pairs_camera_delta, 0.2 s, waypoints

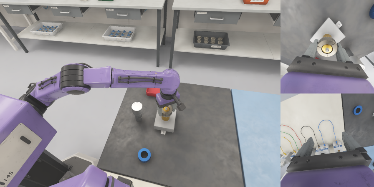R -47 275 362, 7 64 76, 33 -74 59, 94. L 126 82 777, 7 64 76, -94 30 -17, 59. Base. Camera 756, -7 -64 -76

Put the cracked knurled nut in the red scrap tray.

R: position x=+0 y=+0 z=+0 | L: position x=+0 y=-3 z=-2 rotation rx=-2.9 ry=-26.6 rz=-31.7 grip=-10 | base forward=+0 left=+0 turn_left=+0.0
